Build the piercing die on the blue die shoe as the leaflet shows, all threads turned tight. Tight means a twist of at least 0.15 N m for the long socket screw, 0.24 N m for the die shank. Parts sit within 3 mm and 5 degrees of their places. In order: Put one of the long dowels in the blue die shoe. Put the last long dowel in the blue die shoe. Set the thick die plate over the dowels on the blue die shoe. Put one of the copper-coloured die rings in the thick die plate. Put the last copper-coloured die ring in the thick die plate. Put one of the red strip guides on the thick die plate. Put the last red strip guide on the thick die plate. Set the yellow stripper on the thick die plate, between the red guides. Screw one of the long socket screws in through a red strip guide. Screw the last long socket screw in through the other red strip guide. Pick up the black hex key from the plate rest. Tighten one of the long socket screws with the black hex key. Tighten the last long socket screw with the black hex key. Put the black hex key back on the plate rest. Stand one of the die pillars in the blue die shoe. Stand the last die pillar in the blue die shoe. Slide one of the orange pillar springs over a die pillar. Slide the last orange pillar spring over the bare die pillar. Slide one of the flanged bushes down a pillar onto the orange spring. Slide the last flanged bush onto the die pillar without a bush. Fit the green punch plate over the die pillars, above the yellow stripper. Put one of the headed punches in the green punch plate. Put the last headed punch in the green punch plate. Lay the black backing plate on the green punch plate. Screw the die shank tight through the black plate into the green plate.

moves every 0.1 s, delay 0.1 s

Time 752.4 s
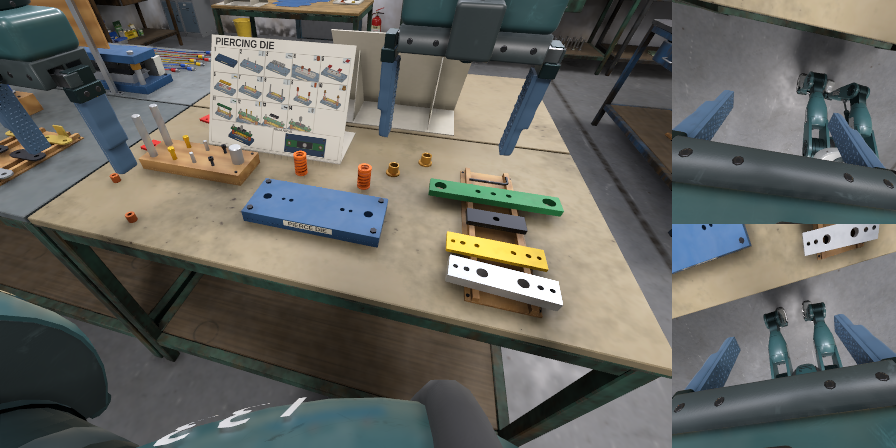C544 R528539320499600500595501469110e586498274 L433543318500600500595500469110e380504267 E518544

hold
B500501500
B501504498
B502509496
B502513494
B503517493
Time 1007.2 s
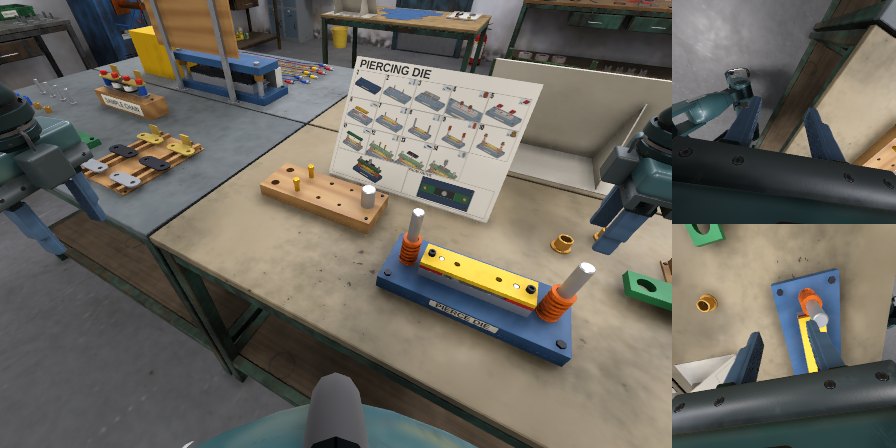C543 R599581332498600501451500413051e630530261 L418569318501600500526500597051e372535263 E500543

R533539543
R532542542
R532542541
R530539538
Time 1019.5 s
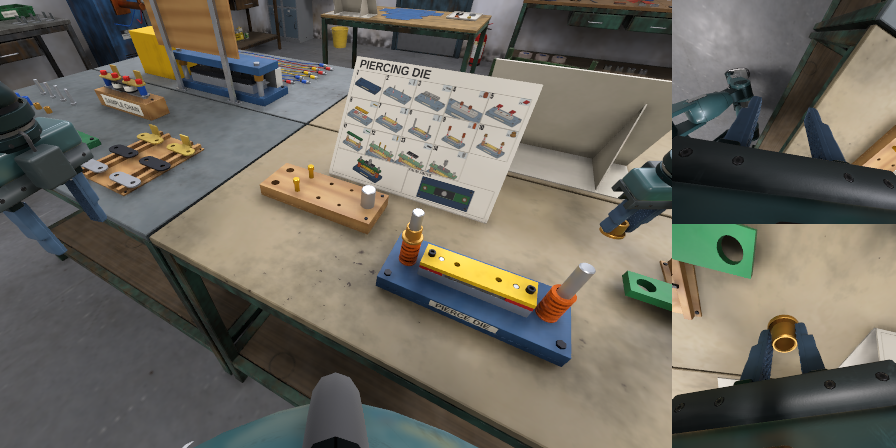C543 R623592346499598521400501491027e631534259 L418569318501600500526500597051e372535263 E500543

R458473465498468502500
R458473465499468502500
R459473466500468502500
R459473466501468503500
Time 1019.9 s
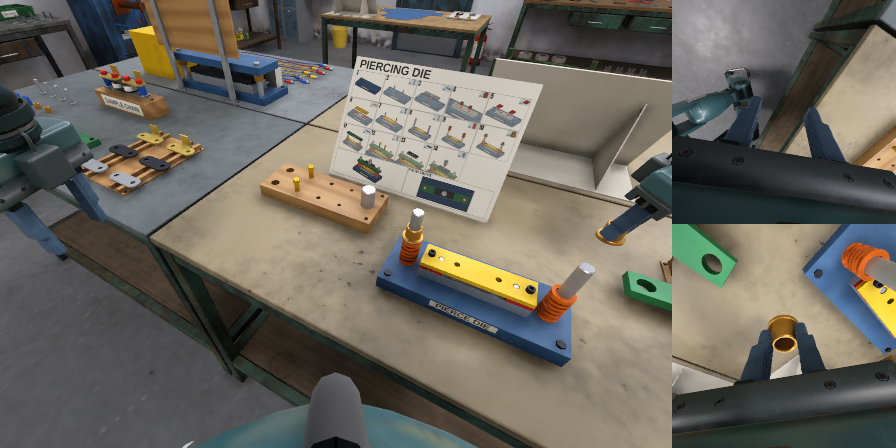C543 R606581331489598518415500448027e633535249 L418569318501600500526500597051e372535263 E500543

R460475467502469503500
R464481470502472503500
R470489475502477502500
R477499482502483502500
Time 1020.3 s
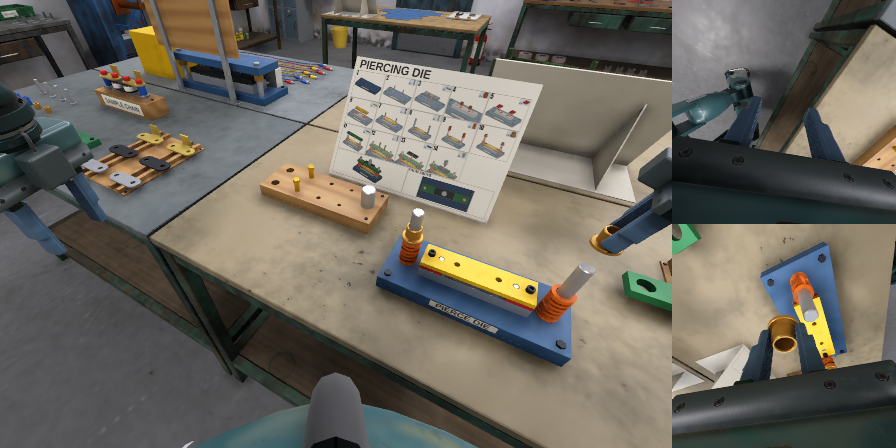C543 R591574319480597515442500419027e635536244 L418569318501600500526500597051e372535263 E500543

R484507487501488502500
R493507493500494501500
R498503498
hold
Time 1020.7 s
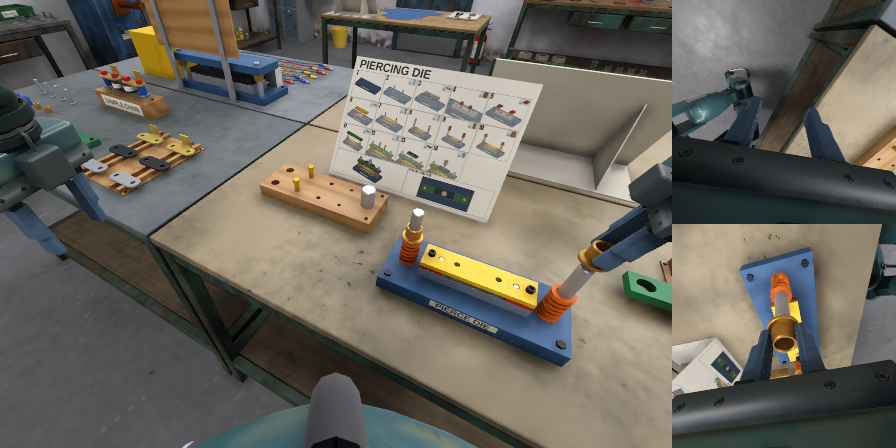C543 R587576315477596514451501413027e635537243 L418569318501600500526500597051e372535263 E500543

hold
R499504500501500501500
R499508500
R500511500
R500512501
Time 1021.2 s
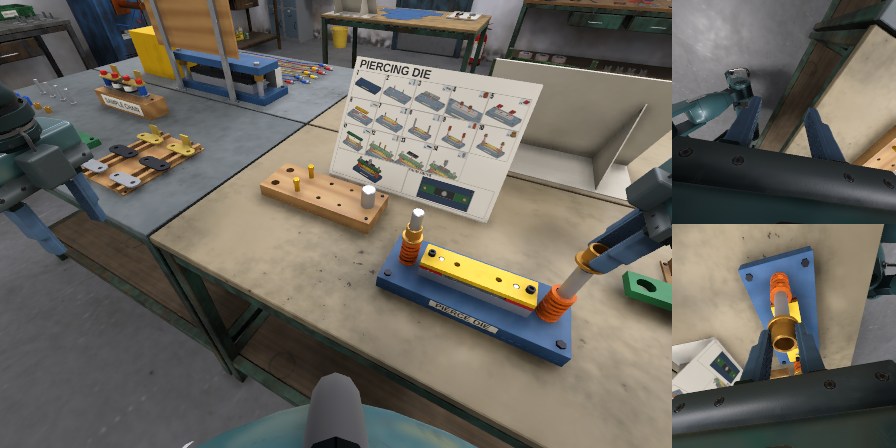C543 R587579315476596514451501413027e635537242 L418569318501600500526500597051e372535263 E500543

R500518500
R500525500
R500529500
R499528500
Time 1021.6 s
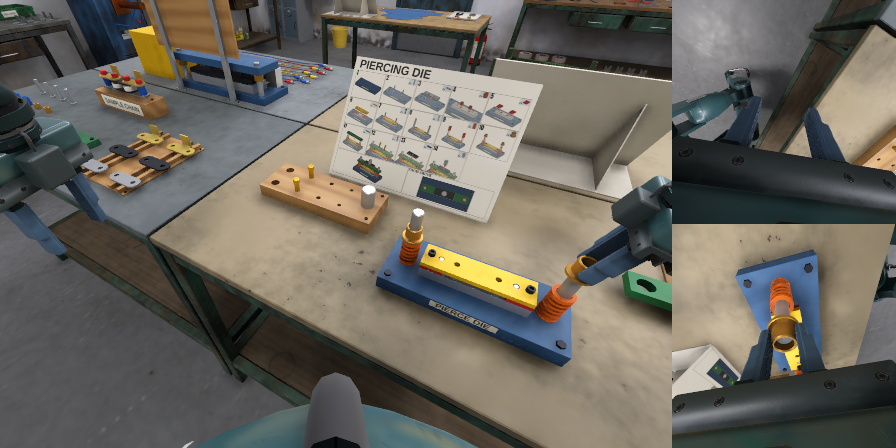C543 R587587316476596514451501413027e635539241 L418569318501600500526500597051e372535263 E500543

R500521500
R500513500
hold
R500502500
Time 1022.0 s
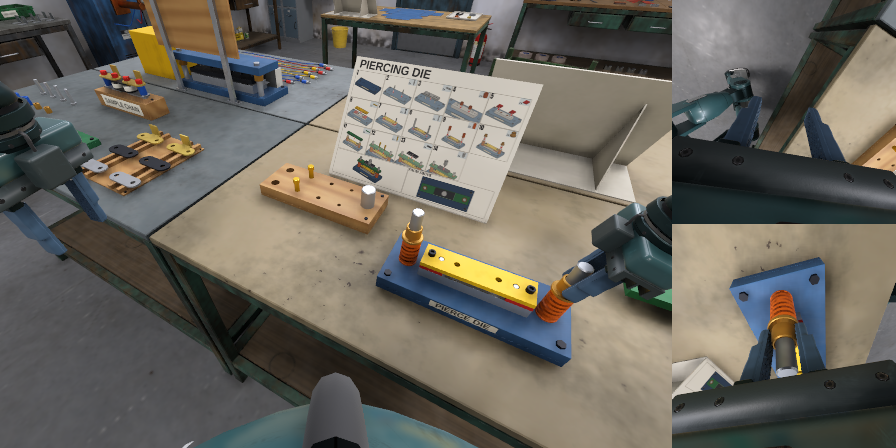C543 R587594316476596514451501413027e635539241 L418569318501600500526500597051e372535263 E500543

hold
hold
R500502500500500500518
hold
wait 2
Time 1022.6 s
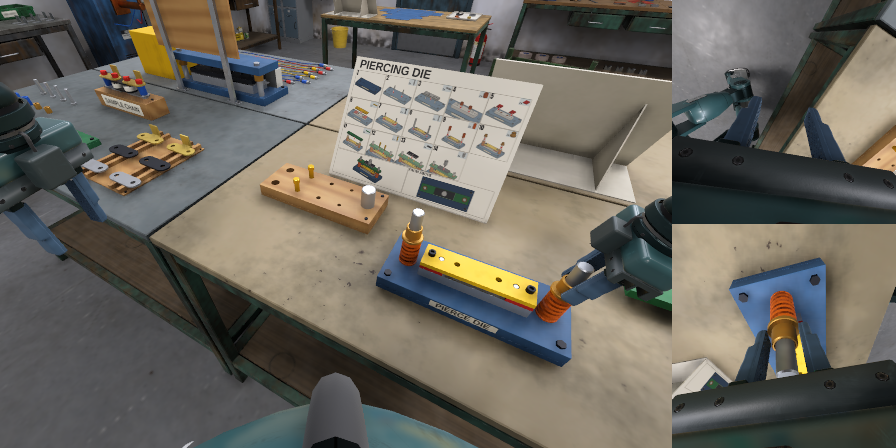C543 R587595316476596514451501413043e635539241 L418569318501600500526500597051e372535263 E500543

hold
hold
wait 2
R500489500500500500521
R500477500
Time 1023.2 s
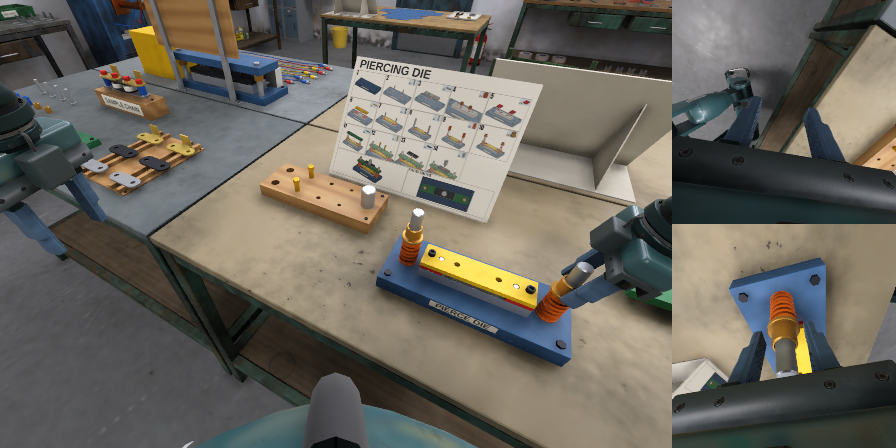C543 R587593316476596514451501413051e635539241 L418569318501600500526500597051e372535263 E500543

R503464501
R508458501500500499500
R520468500499500498500
R532484500498500497500
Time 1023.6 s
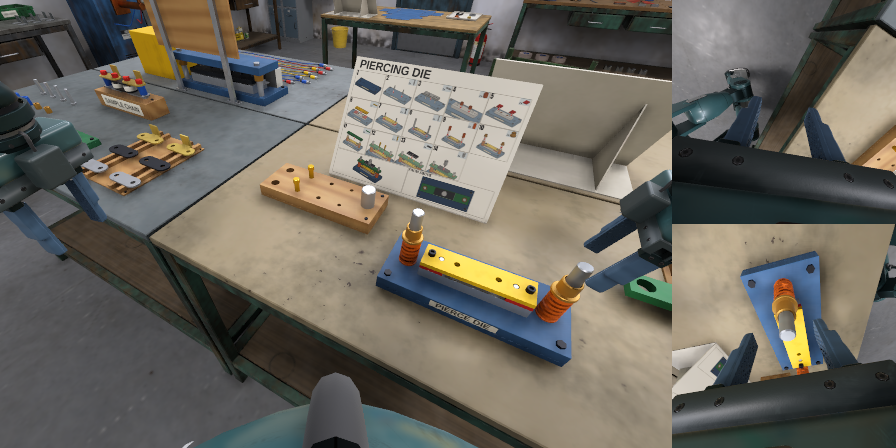C543 R591578316478596514451502413066e635538241 L418569318501600500526500597051e372535263 E500543

R546504500497500496500
R555518499497500495500
R560526499497500495500
R562528499497500494500
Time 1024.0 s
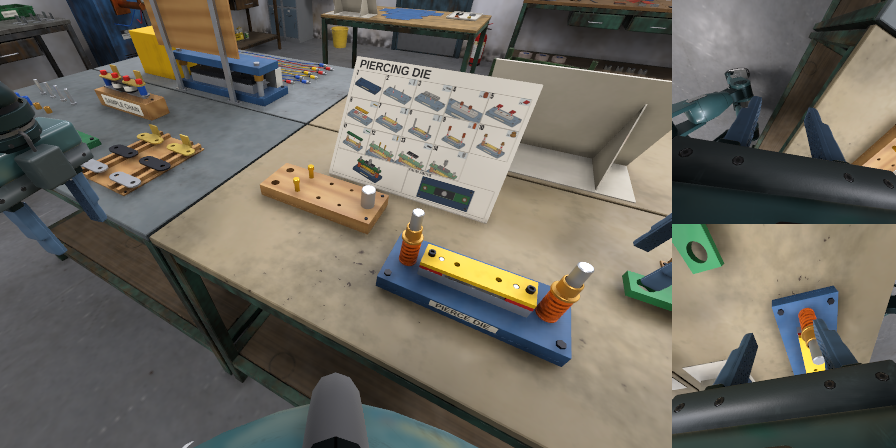C543 R612583316483598510451501413066e635540237 L418569318501600500526500597051e372535263 E500543

R563528499497500494500
R563528499497500494500
R563528499497500494500
R563528499497500493500
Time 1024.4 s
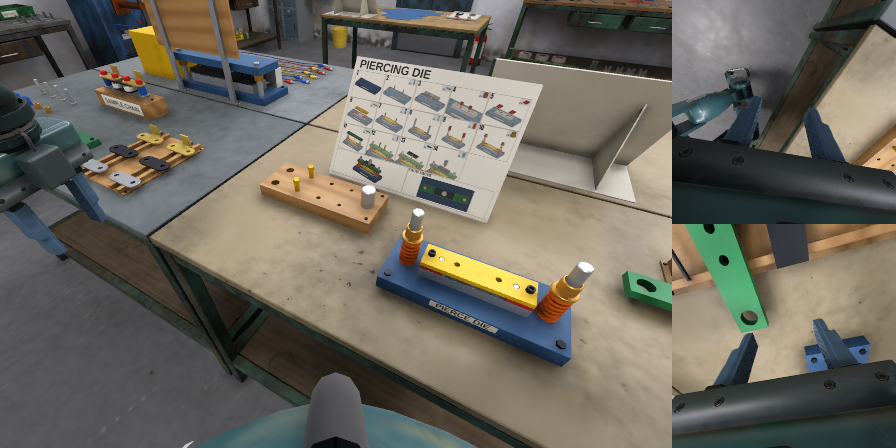C543 R642597315492600505451501413066e635540237 L418569318501600500526500597051e372535263 E500543

R559526499497500494500
R552523500497500495500
R539517500498500496500
R526511501499500496500
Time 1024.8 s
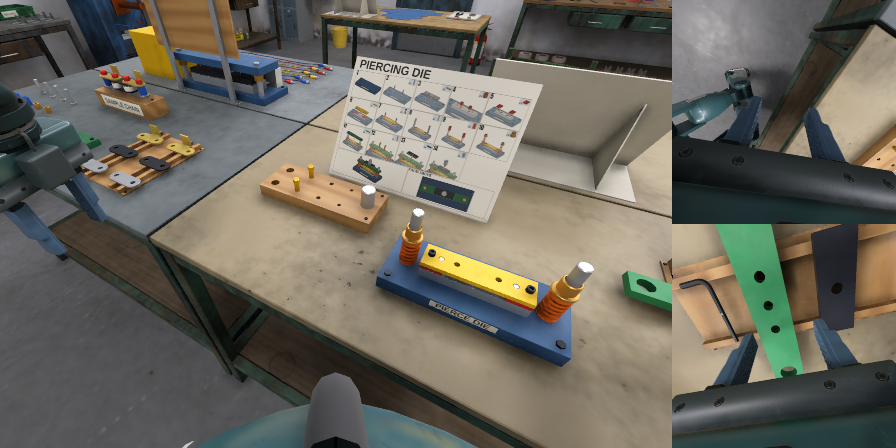C543 R661605314498600501451500413066e635540244 L418569318501600500526500597051e372535263 E500543

R513506501
hold
hold
hold
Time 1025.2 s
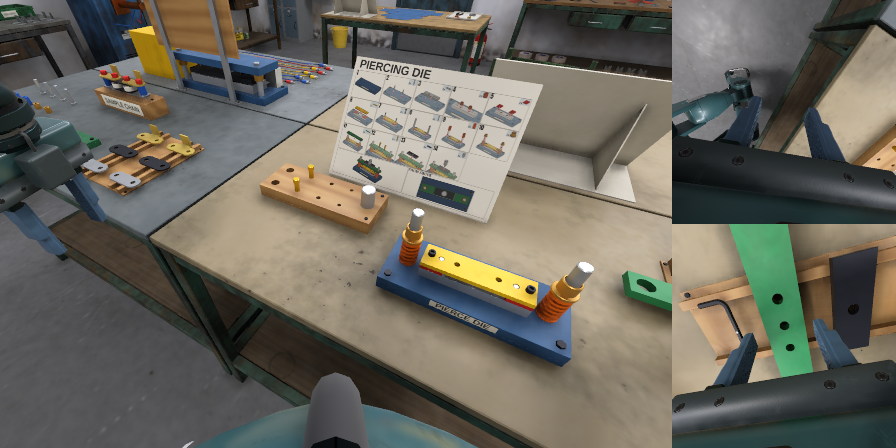C543 R663606315499600501451501413066e634541246 L418569318501600500526500597051e372535263 E500543

hold
hold
R501510499
R501520499
R500524499
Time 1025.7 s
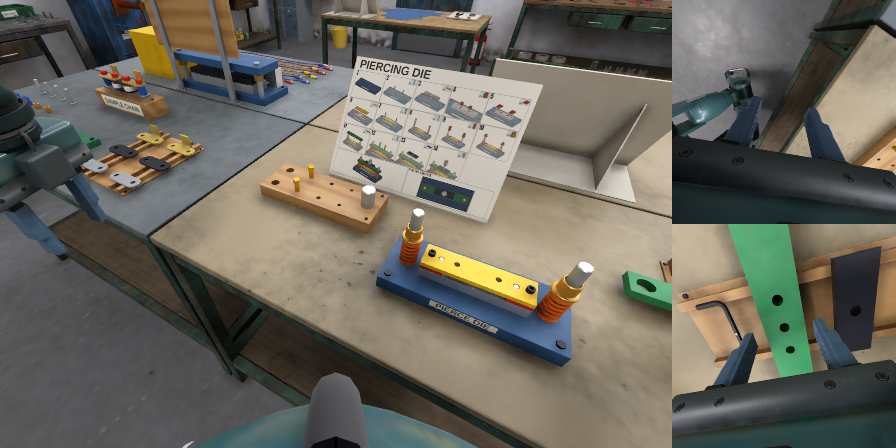C543 R664610315499600501451501413066e634541246 L418569318501600500526500597051e372535263 E500543

R500520500
R500513500
R500505500
R500500500501499500500
